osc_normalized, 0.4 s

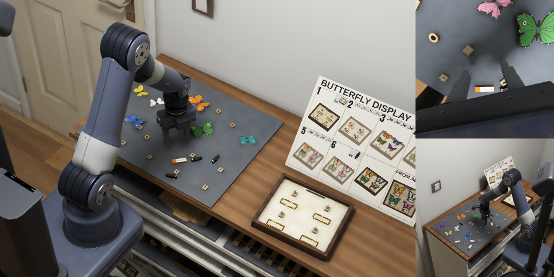R 463 10 52, 1 0 -100, 87 -49 1, 55. Base. Camera -619 -777 1443, 59 37 -72, 55 -83 3

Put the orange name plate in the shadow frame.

[-0.130, -0.118, -0.012, -0.001, 0.003, -0.211, 0.07, 0.000, 0.000, 0.000]
